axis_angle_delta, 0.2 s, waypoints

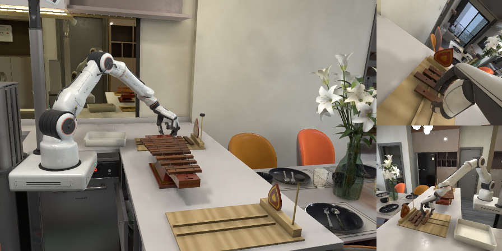R 548 558 65, 3 1 -100, 99 11 3, 34, tips 21 38 177, 33 94 178, 9 94 178, -14 57 94, -30 55 84. Base. Camera 444 -1320 589, 12 96 -24, 99 -11 5

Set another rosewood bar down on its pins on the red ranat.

position: 0.0 0.1 -2.5; thumb: 0.0 -0.1 0.0; index: 0.1 0.0 0.0; middle: 0.0 0.0 0.0; ring: 0.0 0.0 0.0; little: 0.0 0.0 -0.1
base: 0.0 0.0 0.0
